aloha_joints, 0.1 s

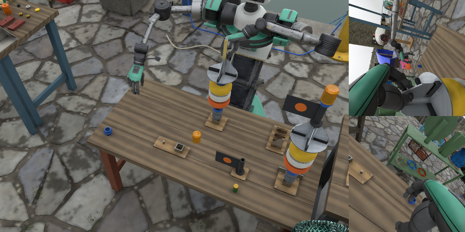R joints 104 72 -99 84 86 -47 10, 612 -420 251, 0 0 -100, 100 9 0, 54, tips 15 12 125, 24 81 125, 6 82 126, -10 40 66, -22 39 59. L joints 124 50 -82 130 92 -55 -12, 419 -2 477, 57 -5 -82, 0 100 -6, 0, tips 15 -40 124, 24 -53 125, 6 -53 125, -10 -43 56, -22 -42 51. Torso joints 190. Base. Camera 1692 352 1523, -58 -30 -76, -44 90 -2
[2.170, 0.878, -1.429, 2.261, 1.598, -0.957, -0.204, 0.00, 0.015, -0.040, 0.124, 0.024, -0.053, 0.125, 0.006, -0.053, 0.125, -0.010, -0.043, 0.056, -0.022, -0.042, 0.051, 1.807, 1.249, -1.731, 1.474, 1.494, -0.813, 0.176, 0.56, 0.015, 0.012, 0.125, 0.024, 0.081, 0.125, 0.006, 0.082, 0.126, -0.010, 0.040, 0.066, -0.022, 0.039, 0.059, 0.190, 0.000, 0.000, 0.000]

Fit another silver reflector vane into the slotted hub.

[2.151, 0.882, -1.442, 2.278, 1.565, -0.943, -0.191, 0.00, 0.016, -0.053, 0.119, 0.022, -0.045, 0.122, 0.006, -0.047, 0.121, -0.010, -0.044, 0.055, -0.021, -0.042, 0.051, 1.807, 1.249, -1.731, 1.475, 1.493, -0.814, 0.177, 0.56, 0.015, 0.012, 0.125, 0.024, 0.081, 0.125, 0.006, 0.082, 0.126, -0.010, 0.040, 0.065, -0.021, 0.040, 0.058, 0.190, 0.000, 0.000, 0.000]
